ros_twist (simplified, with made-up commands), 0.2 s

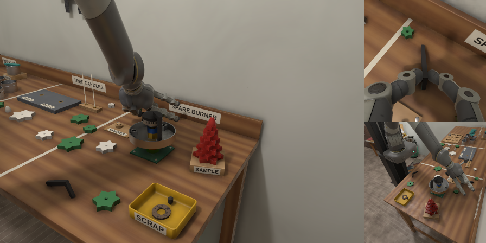R 704 53 844, 56 33 -76, 57 -82 6, 5, tips 0 -16 177, 30 125 157, 0 12 179, -30 124 157. Camera 65 -576 1239, 74 52 -43, 59 -80 5

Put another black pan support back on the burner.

twist: {linear: {x: 0.000, y: 0.000, z: 0.000}, angular: {x: 0.00, y: 0.00, z: 0.00}}
gripper: {position: 0.000}
thumb: {thumb_x: 0.000, thumb_y: 0.086, thumb_z: -0.032}
index: {index_x: 0.000, index_y: -0.032, index_z: 0.027}
middle: {middle_x: 0.000, middle_y: -0.130, middle_z: -0.067}
ring: {ring_x: 0.000, ring_y: -0.031, ring_z: 0.027}
